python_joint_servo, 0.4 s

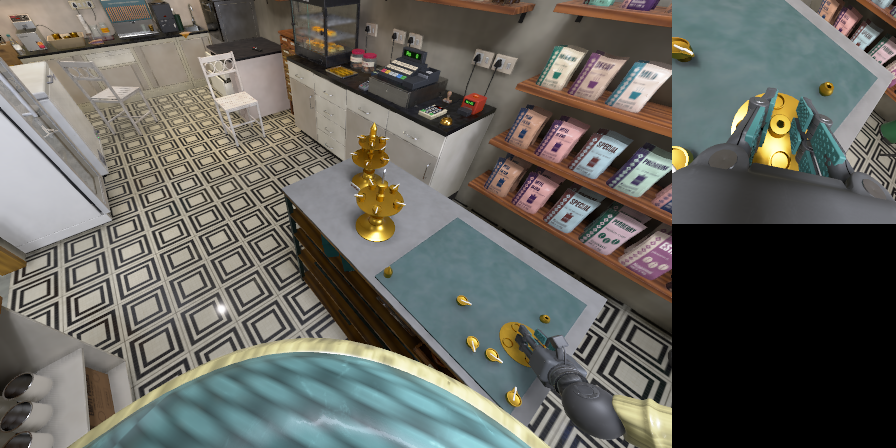R joints 119 67 6 135 -22 52 123, 547 -376 910, 79 8 -61, 10 -100 0, 28. Torso joints 795. Base. Camera 123 29 1642, 62 26 -74, 39 -92 0
arm.servo_j([2.083, 1.167, 0.097, 2.364, -0.379, 0.913, 2.147])
arm.gripper.move(0.028)
torso.move(0.795)
base.move(0.000, 0.000, 0.000)

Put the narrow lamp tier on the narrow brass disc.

arm.servo_j([2.209, 1.127, 0.049, 2.424, -0.281, 0.925, 2.119])
arm.gripper.move(0.000)
torso.move(0.796)
